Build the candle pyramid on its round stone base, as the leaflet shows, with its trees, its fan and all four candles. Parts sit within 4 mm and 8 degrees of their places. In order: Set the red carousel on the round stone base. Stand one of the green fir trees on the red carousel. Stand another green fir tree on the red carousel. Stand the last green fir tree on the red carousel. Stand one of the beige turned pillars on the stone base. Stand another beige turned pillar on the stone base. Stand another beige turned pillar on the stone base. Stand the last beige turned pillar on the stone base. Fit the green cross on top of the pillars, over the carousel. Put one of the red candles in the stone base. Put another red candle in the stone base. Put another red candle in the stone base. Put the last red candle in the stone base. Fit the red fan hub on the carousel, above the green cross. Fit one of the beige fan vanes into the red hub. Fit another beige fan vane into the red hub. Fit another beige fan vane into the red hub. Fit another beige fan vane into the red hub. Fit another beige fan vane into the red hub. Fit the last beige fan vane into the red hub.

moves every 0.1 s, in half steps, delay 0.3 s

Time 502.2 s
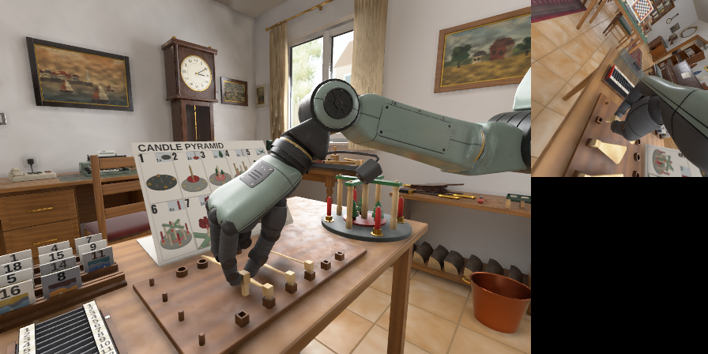C509 R492544332484596521418499443000t519542648i522567650m508553577r487550569e607501351

R566468582502534498500
R563468580502534500500
R564468582502536500500
R564468584504536497500
R566468584504536497500
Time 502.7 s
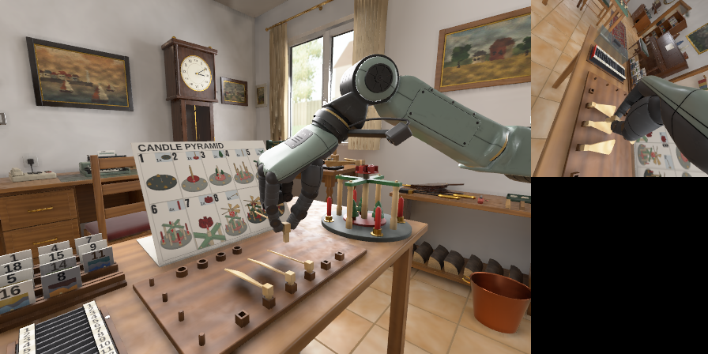C509 R511532355492596526404499473000t519542648i522567650m508554576r487552568e624508356

R566468582502536498500
R564468582502534498500
R564468582504534497500
R564466582504534497500
R564468582504536497500
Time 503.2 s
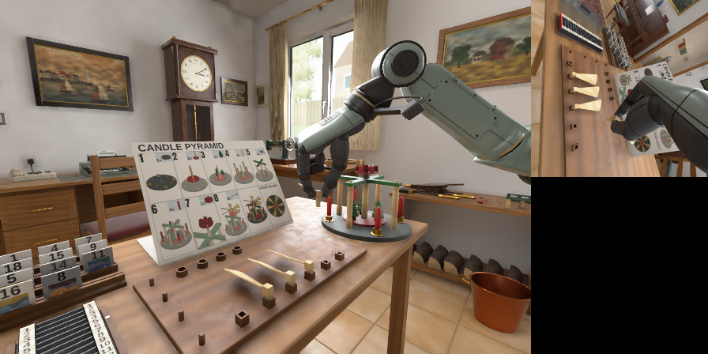C509 R528524375500596527400499503000t519542648i522567650m508554576r487552568e632511358

R562468584504536497500
R562466584504534497500
R564466584504534497500
R564468584502536498500
R564468584502536498500
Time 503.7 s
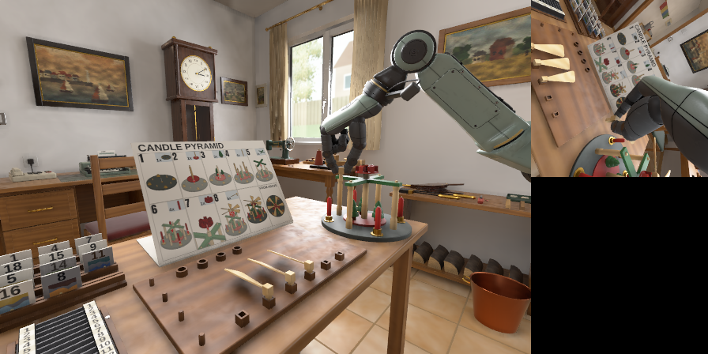C509 R546515398510596527406500535000t519542648i522567650m508554576r487552568e637511361

R564466584504534497500
R564466584504534497500
R564470586502536498500
R562474586502536498500
R560484583504534497500
